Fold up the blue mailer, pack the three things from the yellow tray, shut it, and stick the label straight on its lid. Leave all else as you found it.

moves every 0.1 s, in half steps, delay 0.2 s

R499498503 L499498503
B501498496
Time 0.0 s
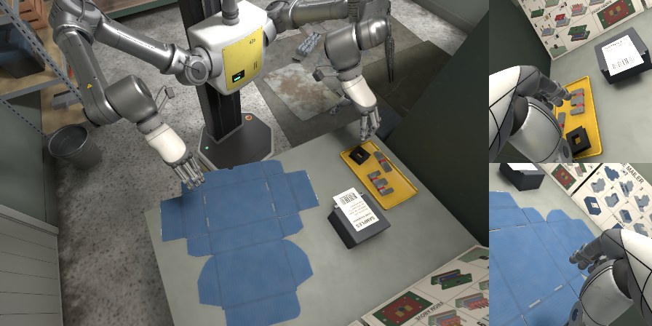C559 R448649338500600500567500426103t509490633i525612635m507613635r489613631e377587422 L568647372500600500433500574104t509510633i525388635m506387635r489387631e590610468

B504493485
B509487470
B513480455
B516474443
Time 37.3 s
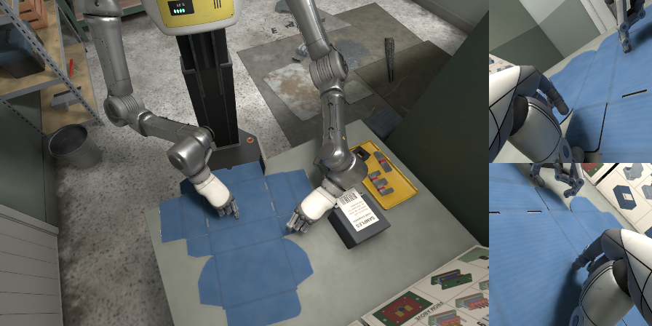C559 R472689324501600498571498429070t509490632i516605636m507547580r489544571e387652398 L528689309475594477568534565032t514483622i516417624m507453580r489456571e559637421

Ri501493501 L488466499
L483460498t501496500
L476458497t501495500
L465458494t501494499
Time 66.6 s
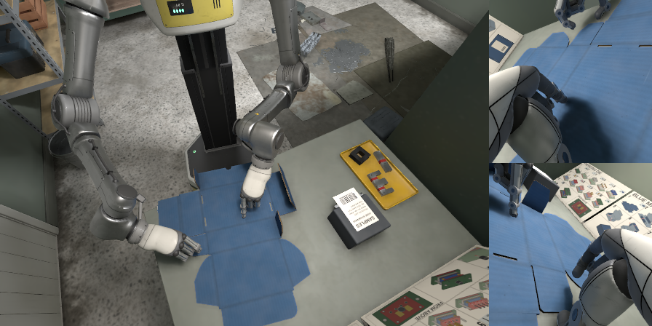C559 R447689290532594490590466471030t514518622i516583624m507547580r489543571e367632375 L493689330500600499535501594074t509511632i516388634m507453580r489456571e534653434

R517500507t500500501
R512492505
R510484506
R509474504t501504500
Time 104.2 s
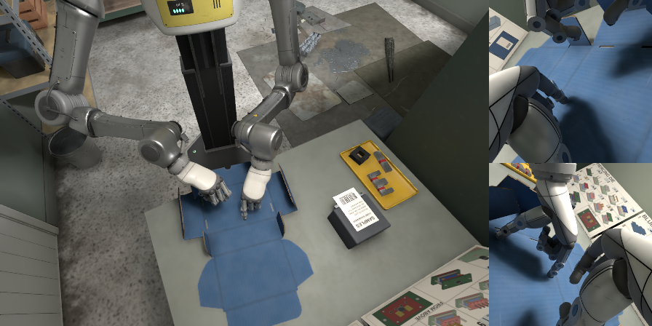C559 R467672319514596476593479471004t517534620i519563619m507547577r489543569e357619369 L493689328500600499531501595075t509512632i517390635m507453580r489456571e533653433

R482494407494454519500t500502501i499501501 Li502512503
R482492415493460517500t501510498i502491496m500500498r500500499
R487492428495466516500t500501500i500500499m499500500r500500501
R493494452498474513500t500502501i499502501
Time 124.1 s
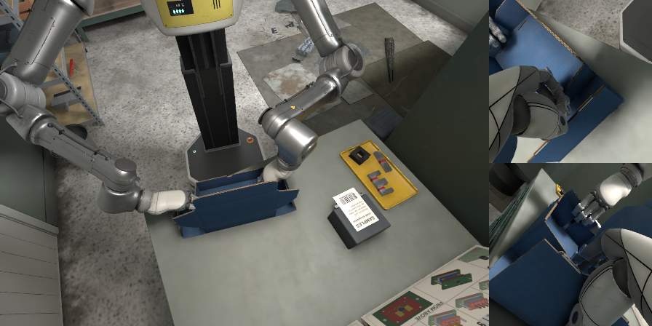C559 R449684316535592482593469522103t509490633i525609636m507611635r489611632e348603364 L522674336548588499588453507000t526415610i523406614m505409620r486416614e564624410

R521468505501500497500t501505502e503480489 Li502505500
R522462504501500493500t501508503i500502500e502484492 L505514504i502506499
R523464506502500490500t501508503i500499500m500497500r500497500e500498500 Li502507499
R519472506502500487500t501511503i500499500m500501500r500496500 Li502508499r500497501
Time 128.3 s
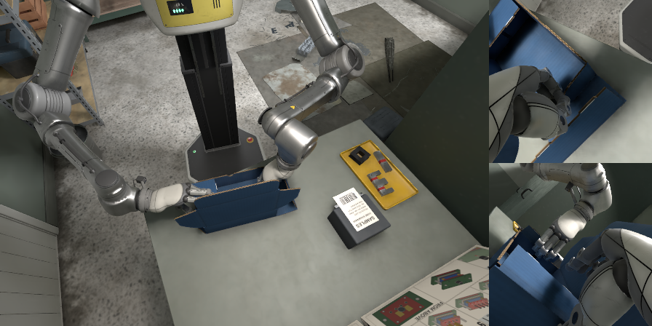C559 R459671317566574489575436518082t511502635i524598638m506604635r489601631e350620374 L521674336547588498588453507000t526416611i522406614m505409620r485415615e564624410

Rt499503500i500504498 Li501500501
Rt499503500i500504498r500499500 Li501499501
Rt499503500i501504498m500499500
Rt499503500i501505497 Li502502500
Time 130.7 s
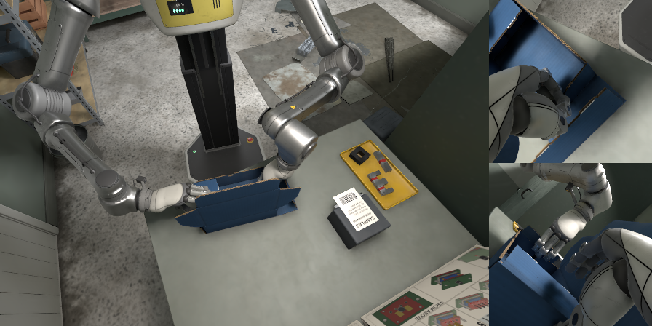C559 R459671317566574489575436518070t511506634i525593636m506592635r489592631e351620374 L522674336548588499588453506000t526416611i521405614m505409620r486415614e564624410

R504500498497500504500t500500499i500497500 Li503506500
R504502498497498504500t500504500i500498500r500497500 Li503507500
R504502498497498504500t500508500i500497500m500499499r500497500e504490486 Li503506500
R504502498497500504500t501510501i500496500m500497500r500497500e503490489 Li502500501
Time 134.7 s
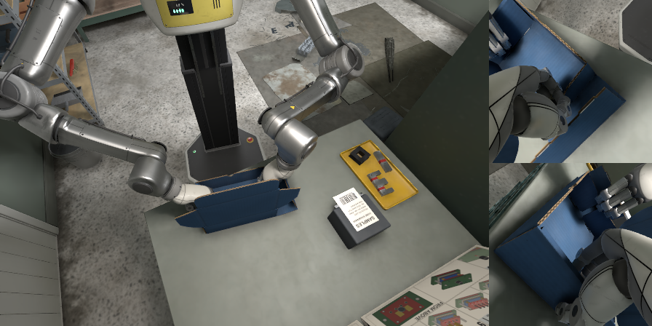C559 R458685315510592463597499525021t515531633i524569634m506568634r489567631e358598356 L522674337548588499588452507000t526416611i522406613m505409620r486415614e564624409

R496514500t502525492i499488496 Li503505500m500499501
R496514500503500496500t502525491i499486496m500496499 Li501500501
R493514499505500488500t502525491 Li501499501
R493514499505500484500t502526490i499485495m500495498 Li501499501
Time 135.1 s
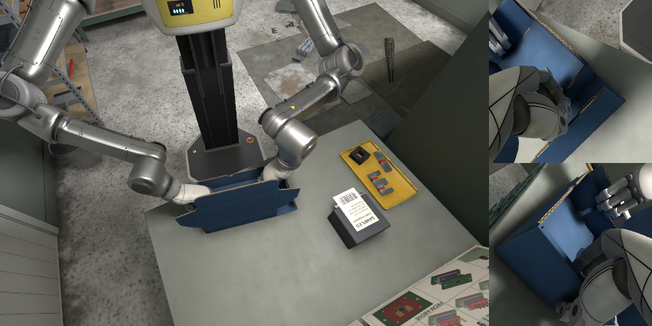C559 R458685315510593463597499525020t516532633i524569634m506568634r489567631e358598356 L522674337548588498588453507000t526417612i522407613m505409620r486415614e564624410

R494514501506500481500t502526490i499483494 Li502501500
R494514501506500481500t502526490i498482494m500493497 Li502502500
R495512503506500481500t502525491m500492497r500494498 Li503504500
R497512504507500483500t502524491 Li503505500m500500499r499498502
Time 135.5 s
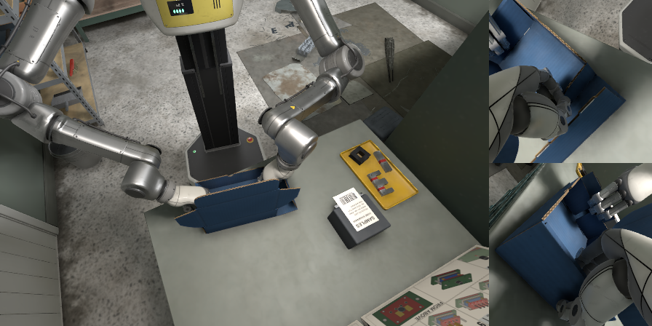C559 R457685315524591467596484525018t516535632i525570635m506569634r489568632e356594355 L522674337548588499588452507000t526416612i522406613m505409620r486415614e564624410

R496512502507502483500t501524491 Li503506500
R496510500505502484500t501524491e535472477 Li503506500
R496508500505502484500t501523492m499491496 Lt501497497i502501501
R496508500506502486500t501523492r500492497 Li501499501
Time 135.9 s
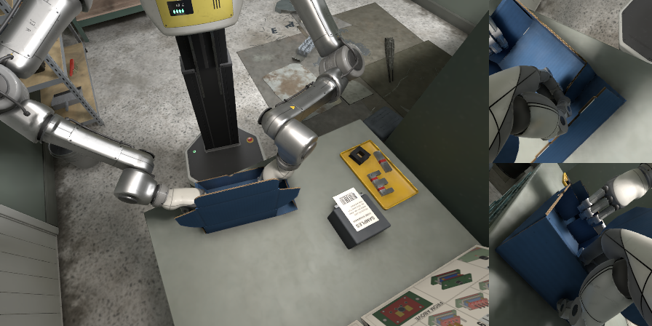C559 R457685315534589470593473524018t516536632i524570635m507570635r489569632e361585350 L522674336548588498588453507000t526417612i522407613m505409620r486416614e564625410

R496508500506502486500t501522492
R496508500504502486500t501522492 Li502500500
R496508500503502485500t501522492i498482493 Li502502500
R496508502503502489500t500521493m500490495 Li503504500r498497501
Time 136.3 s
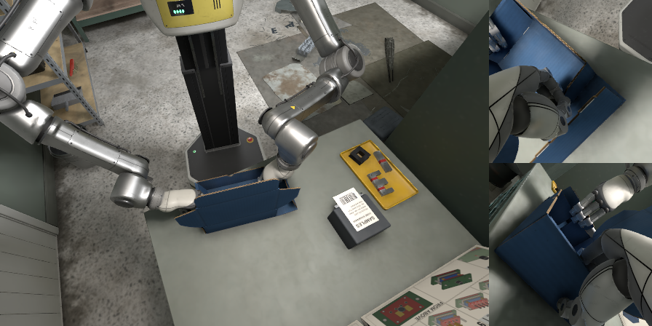C559 R456685315543586472590463524017t517537631i524570635m506570635r489570632e364584349 L522674336548588498588453507000t526417612i522406613m505409620r486416615e564625410

R496508502503502494500t500521493 Li503505500
Rt500521493 Li503506500
Rt500520493i499482493 Li503507500
Rt500520493m499489495 Lt501496497i502501501
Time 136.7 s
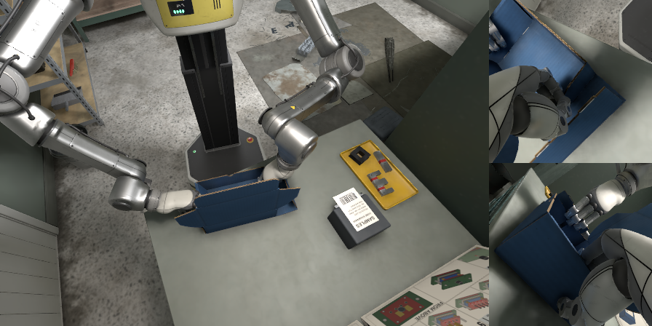C559 R456685315546585473588459524017t517537631i524570635m507571635r489571632e364585349 L522674336548588498588452507000t526417612i522407613m505409620r486416614e564625410

Rt500520493 Lt501496497i501499501
Rt500520493 Li501498501
Rt500520494 Li502500500
Rt499520494 Li502502500
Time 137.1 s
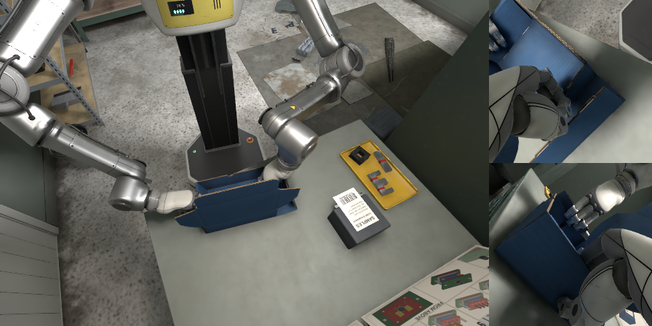C559 R456685315546585473588459523017t517537631i525570635m506571635r489571632e364585349 L522674337548588498588452507000t526417612i522406613m505409620r486416614e564625410

Rt499520494 Li503503500
R499508503499502503500t499517495i498483494m500490495 Li503504500
R504508503497502515500t499514496i498485495 Li503505500
R506508503494504523500t498513497m500491496e493504504 Li503507500
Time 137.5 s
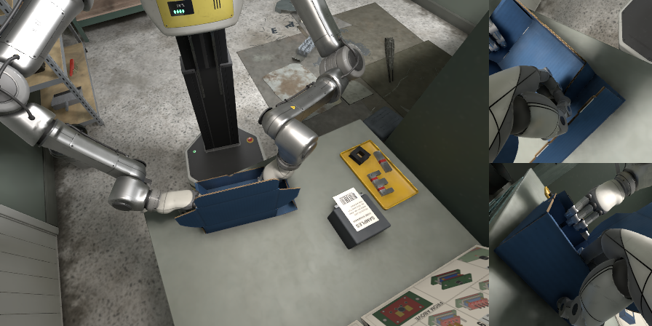C559 R456685315545585473589460524017t517537632i525570635m507571635r489571632e364585349 L522674337548588498588452507000t526417612i522406613m505409620r486416614e564625410

R511512508493504526500t498512497i498486495r500491497e478532518 Li503506500r498497502
R510512510494502528500t498513496m499493497r500493497e456586546 Li501500501
R507514510495500530500t499515496i498489496r500495498e458614561 Li501498501
R504516507494502531500t502520493i499492497m500499499r500498500e484598547
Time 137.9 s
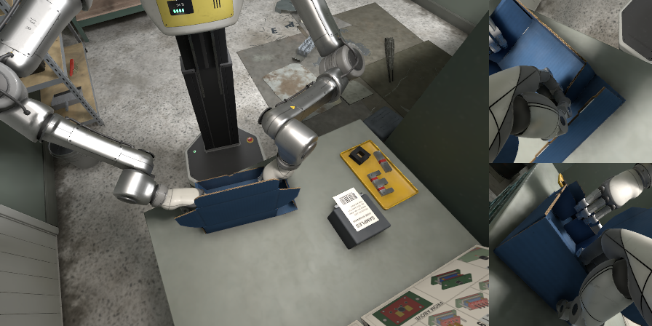C559 R457685315526591468595481524017t516533633i524567634m506567633r489566630e358590353 L522674337548588498588452507000t526417613i522407613m505409620r486415614e564624410

R504516507492502532500t502522493i499491498m500499500r500499500e509560522 Li502501501
R506516506494502531500t502525491i500489497m500498500r500499500e522536507
R502516504497502520500t503528489i499487496m500497499e516518500 Li503503500
R497516504t503531488i499484495m500494499r500498500e509512500 Li503505500r499498501
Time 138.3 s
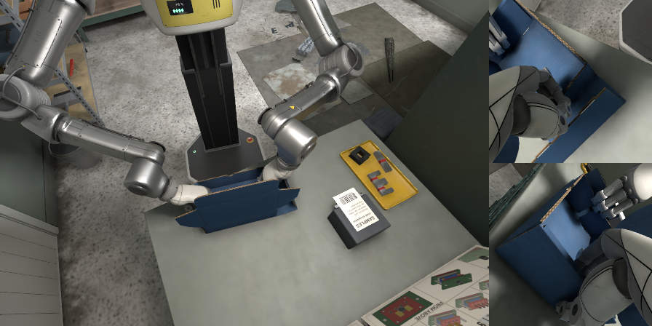C559 R458685315509593463597500524018t516533633i524568634m506567633r489565630e357603359 L522674337548588498588452507000t526417612i522406613m505409620r485415615e564624410

Rt503532487e504508503 Li503506500
R495516503501500502500t503531487r500498500 Li503507500
R494516501503500496500t503532487r500497499 Li502503500
R492516502504500491500t503532487 Li501499501
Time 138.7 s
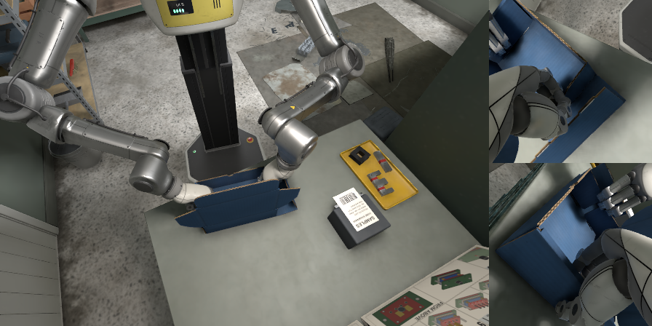C559 R458685316507592463597502523018t516533634i524567634m506566633r489564631e357604359 L522674336548588498588452507000t526418613i522407613m505409620r486416614e564624410

R489514501504500486500t503531487 Li501498501
R489514501504500486500t503531487 Li501499501
R492514502506500486500t503530488 Li502501501
R492512502506500486500t503529488i499483494m500493497 Li502502501
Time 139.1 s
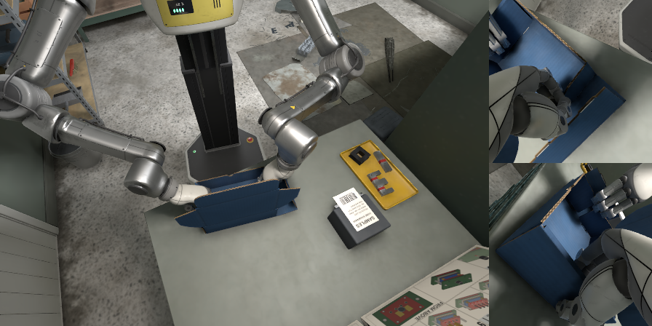C559 R457685315517592465597492524017t516534633i524568634m506567634r488565631e355602360 L522674337548588498588453507000t526417612i522406613m505409619r486416614e564624410

R493512504506500486500t503529488 Li503504500
R492512502506502486500t503528489r500494498 Li503505500
R493512499504502486500t503528489e525446466 Li503506500
R491510500504502486500t503527489m499491496e536438461 Li503507500
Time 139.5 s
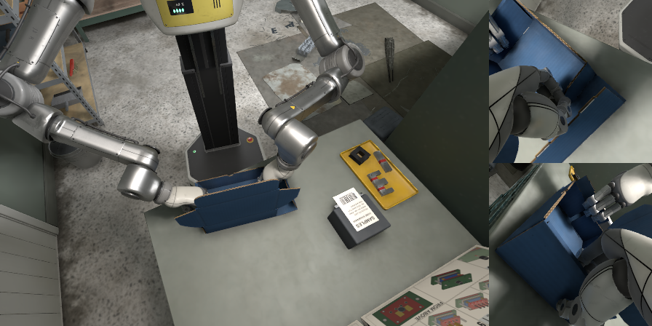C559 R457685315527591468595480524017t516535633i525568635m507568634r488567632e354596357 L522674336548588498588453507000t526417613i522407613m505409619r486416614e564624410

R492508502505502488500t502526490e535448468 Li502501501
R494506506506500486500t502526490m499491497r500493498e494522510 Li501498501
R496504505508500480500t502524490r500493498e459584551 Lr499498502
R495504503507500483500t502526489i498482494e540460472 Li501500501
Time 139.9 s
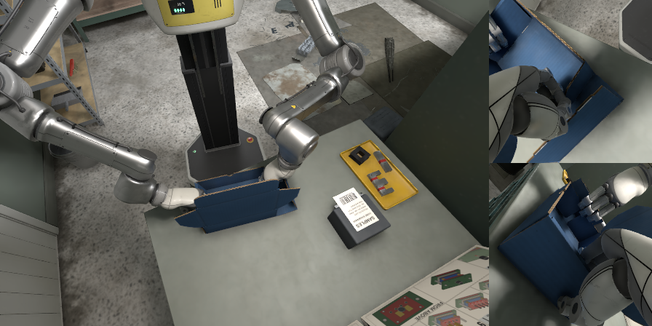C559 R456685315533589468594474524016t517538632i525570635m506570635r489569632e358589353 L523674337548588499588453507000t526418613i522407613m505409619r486416614e564624410

R495504503505502493500t502526489i498484495r500493498e562422447 Li502502501r498496502
R499504503t502524490i497483494r500492497e573400432 Li502503500r498496502
Rt502524490e571400433 Li503505500
Rt502524490e573400432 Li503506500
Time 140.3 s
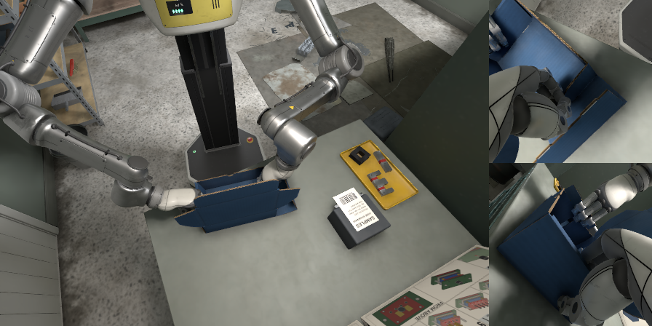C559 R456685315538588470592468524014t517539632i525569635m506570635r489570632e353597358 L521674336548588498588452507000t526417613i522406613m505409619r486416614e564624410

Rt502525490r500493498e573400432 Li503507500r498496502
Rt502525490e573400432 Li502502500
Rt502524490e573400432 Li501499501
Rt502524490 Li501498501
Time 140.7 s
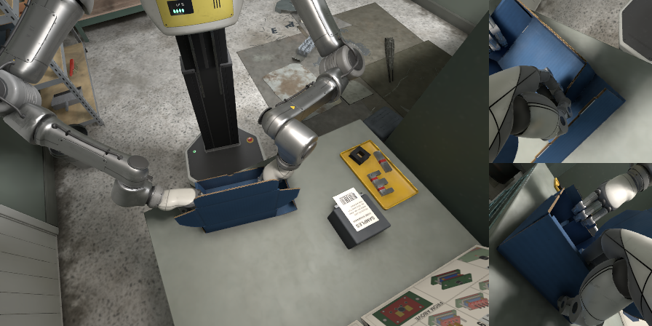C559 R456685315538588470592468524014t517539632i524569635m506569635r489570632e353597358 L522674336548588498588452507000t526418613i523408613m505409619r486416614e564624410

Rt502524490 Li501499501r498496502
Rt502524490 Li502501501
R502504504505500504500t501519492i499487495m500493497 Li502503500
R505506509509500513500t500515494i499489496m500494497r500494498 Li503504500r498496501
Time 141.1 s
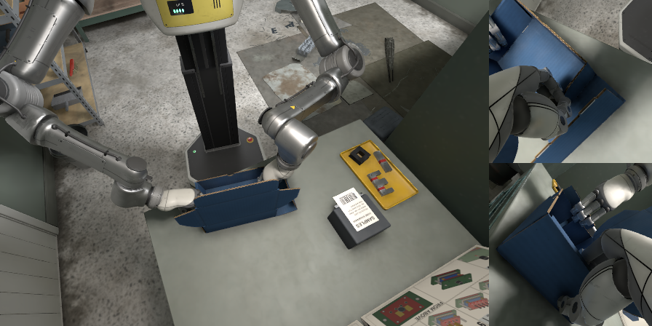C559 R456685315539587471592467523013t517539632i524568635m506569635r489570632e353599359 L522674336548588498588452507000t526417613i522406613m505409619r486416615e564624410

R507506512512500523500t500513496i499490497m500495498 Li503505500
R506508515515498528500t500512497i499492498m500496499r500496499 Li503506500
R506510515516498530500t500512496m500497499r500498499 Li503507500r499496502
R505512518516498530500t500513496i500493498m500498500 Li501501501
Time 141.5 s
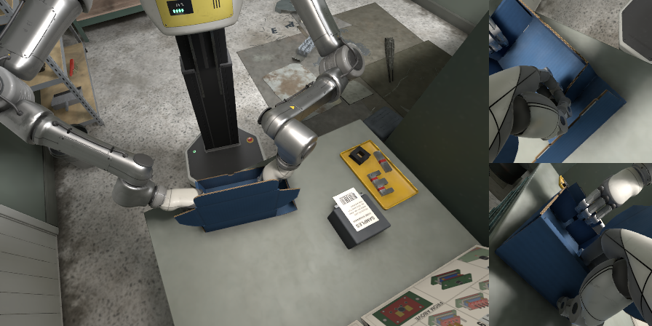C559 R456685316525594478595480522014t516537633i524568635m507568634r488568631e361585350 L522674336548588498588452506000t526418613i523407613m505409619r486415614e564624410

R505514518516498530500t500512496r500499500 Li501498501m500501501
R505514518516498530500t500513496r500500501
R503514514513498525500t501522491i499488496m500495498r500499500 Li502500501r498497502
R499512512508498516500t502527488i499485495m499494498r500497499 Li503501501
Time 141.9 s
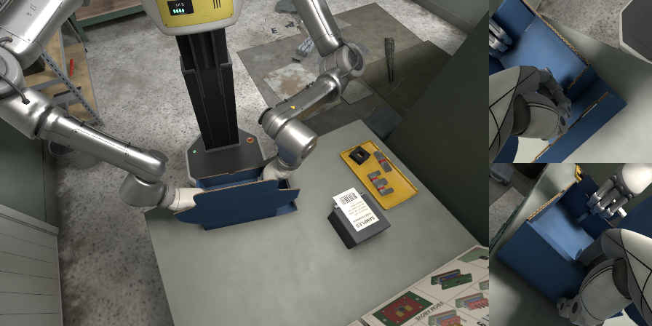C559 R456686318509599486597495522015t516537633i524568635m507568634r488567631e378570342 L522674336548588498588453507000t526417613i522406613m505409620r486415614e564624410

R497512511t503529487i498483494m499493498r500495498 Lt501497497i503503501
Rt503529487r500496499 Li503504500
R497512511504500498500t503529487 Li503505500
R494512510505500493500t502529487 Li502506500
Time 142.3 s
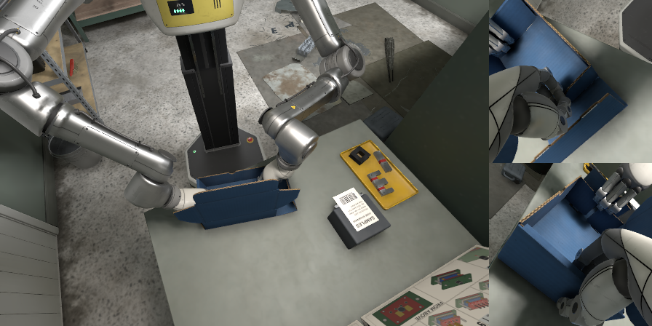C559 R456686319503599489597500522014t517537633i524568635m506567634r488566631e383567341 L522674336547588498588453507000t526418613i523407613m505409620r486415614e564624410

R493512508505500488500t502529487 Li502507500
R492512506505500488500t502529487 Li502508500
R492512506505500488500t502528488i499483494e459552517 Li501501501m499500499
R493512508504500486500t502527488r500496499e463554520 Li501498501
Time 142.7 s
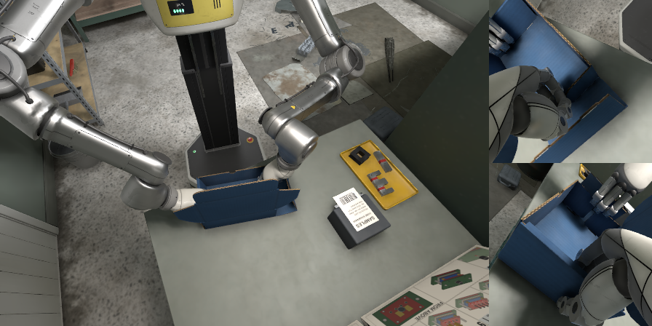C559 R456686319511599491597491522012t517539632i524568635m506568634r488566631e374574344 L522674337548588498588453507000t525419614i523408613m505410620r486415614e564624410

R495512507504500486500t502526488e464556521 Li501497501
R494510506505500488500t501525488r500495498 Li502499501
R494510506505500488500t501524489 Li502501501m500499500r498497501
R494510506504500486500t501523490m500493498 Li503503500m501500501
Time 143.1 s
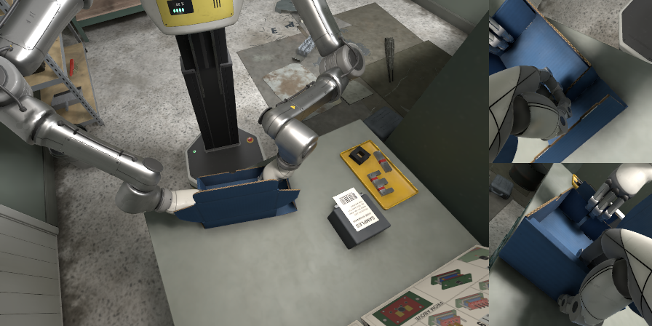C559 R455686319520598493596482522009t517542631i524568635m506567634r488566631e367582347 L522674337548588498588453507000t526418613i522406613m504409619r486415615e564624410

R494508506504500486500t500523490 Li503504500r499497501
R494508506505500488500t500522490m500493497 Li503505500
R496506505505500488500t500522490i498482494m500491497r500495498 Li502506500
R496504505504500486500t500521491 Li502507500
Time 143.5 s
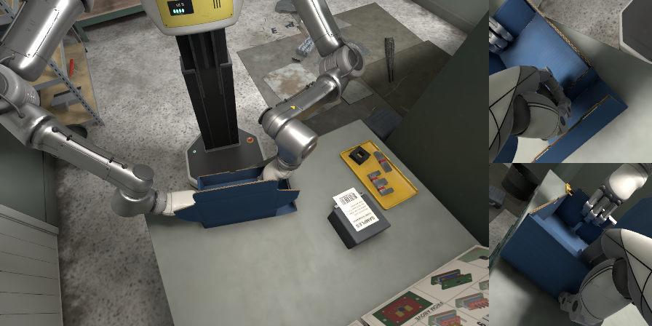C559 R454687319527596495594475522005t518544630i524566634m506566634r488566631e361590352 L522674336547588498588453507000t526418613i523407613m505409620r486415614e564624410

R497504504503500489500t499520491r500495499
Rt499520491m500492497 Li501500501r498497502
Rt499520491i498483493 Li501498501m500499500
Rt499520491r501494498 Li501498501
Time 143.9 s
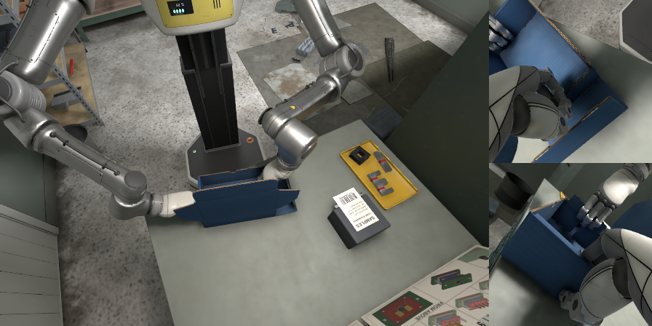C559 R454687319533594497592469522003t518546630i525565635m507565635r488565631e359596354 L522674336548588498588453507000t525419614i523407613m505409620r486416614e564624410

Rt499520491 Li501500501
Rt499520491 Li501501501
Rt499520491r500494498 Li501502501
R501502497496500500500t498520491 Li502504501m500501500
R503502489490500503500t498520491 Li502505501
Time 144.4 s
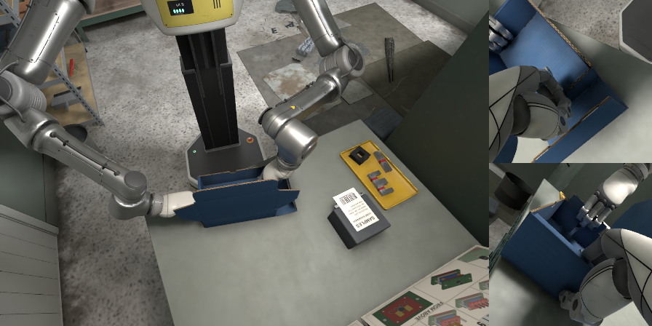C559 R454687319533594496592469522003t518545630i525565635m507565635r489565631e359596354 L522674337548588498588453506000t526418613i523407613m505409620r486416614e564624410

R504500482487502505500t498520491 Li502506501
R508500480487502505500t498520491r500493498
R508498482485500506500t498520491 Li502506500
R508498482485500506500t498520491i497484494r500492497 Lt501495496i502502500
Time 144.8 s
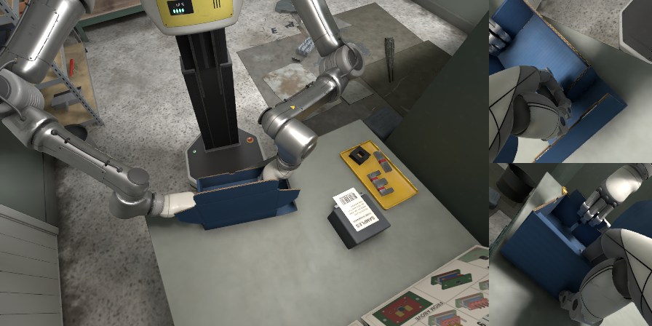C559 R455687316529595488594474524003t518545630i525564634m507565635r489566632e360593353 L522674336548588498588453507000t525419614i523408613m505409620r485416614e564624410

Rt498520491r500491496 Li501498501
R503498496496502500500t498520491 Li501497501
Rt498521490 Li501498501r499497501
Rt498521490 Li503500501m499500500
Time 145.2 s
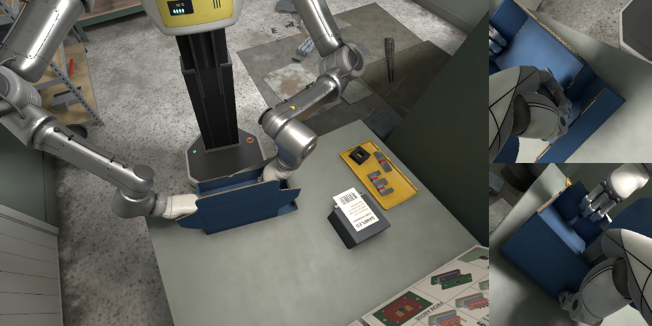C559 R455686313527595483594478526003t518544631i524563634m507565635r489566632e362590351 L522674336548588498588453507000t526418614i522407613m506409620r485416614e564624410

Rt498521491i499486495 Lt501496496i503502501
R504498503492502502500t498521491m499492496 Li503503501
R506498506484504504500t497521491 Li503504501r500497501
R507496510478506505500t497521490 Li502505500
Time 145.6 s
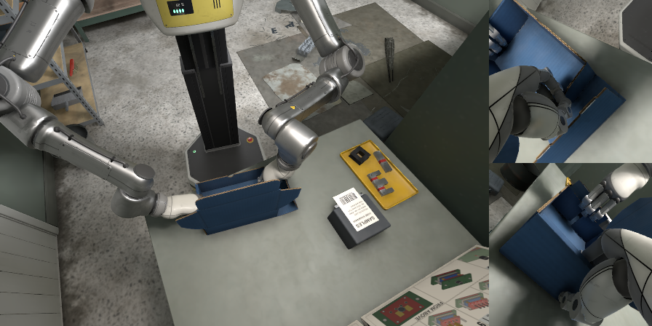C559 R456686313526595481594479526003t518544631i526563635m507565635r489566632e363588350 L522674336548588499588452507000t525418614i523407613m505409620r485416614e564624410

R508496511478506505500t498519492i497489496m500494497r500493497 Li502506500
R510498510484504508500t499509497i499496499m500498499r500497499 Li502506500
R508498507490502512500t500501499i500501500m500501500r500501500 Li502507500m500500499
R507498505495502512500t500501499i501502500r500502501 Li501499501
